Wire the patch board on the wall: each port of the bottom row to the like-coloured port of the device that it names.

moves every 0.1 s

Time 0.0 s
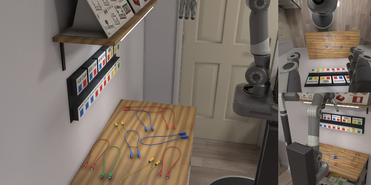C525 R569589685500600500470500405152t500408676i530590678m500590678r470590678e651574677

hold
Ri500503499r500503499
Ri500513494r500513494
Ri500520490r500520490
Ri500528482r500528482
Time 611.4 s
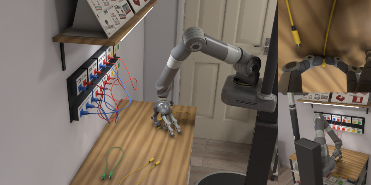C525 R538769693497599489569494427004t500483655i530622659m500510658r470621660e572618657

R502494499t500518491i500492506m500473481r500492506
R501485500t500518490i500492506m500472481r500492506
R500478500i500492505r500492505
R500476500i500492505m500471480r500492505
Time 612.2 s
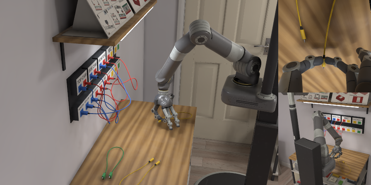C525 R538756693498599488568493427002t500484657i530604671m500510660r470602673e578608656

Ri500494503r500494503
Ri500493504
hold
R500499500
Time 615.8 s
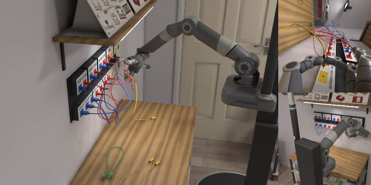C525 R483690712461521410495402479002t500484657i530595676m500510660r470595676e577618730

hold
Rt500518488m500472480r500496501
Rr500492502
Rr500492502
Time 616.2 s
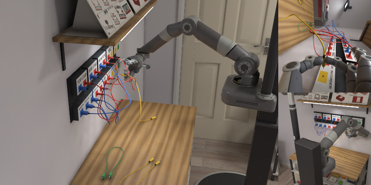C525 R483690712461521410495402479002t500484656i530595676m500510660r470591677e578618730

Rr500492502
Rr500492502
Rr500492501
Rr500493501
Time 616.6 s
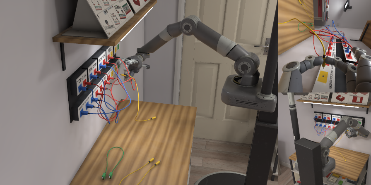C525 R483690712461521410495402479002t500484656i530595676m500510660r470581679e578618730

hold
hold
Rr500494500
hold
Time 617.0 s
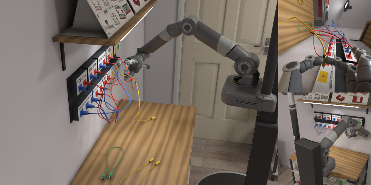C525 R483690712461521410495402479002t500484656i530595676m500510660r470576680e578618730

Rr500494500
Rr500494499
Rr500494499
Rr500494499
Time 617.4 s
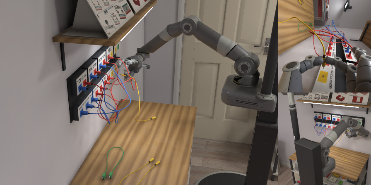C525 R483690712461521410495402479002t500484656i530595676m500510660r470568679e578618730

Rr500495499
hold
hold
R497499500
R494499501
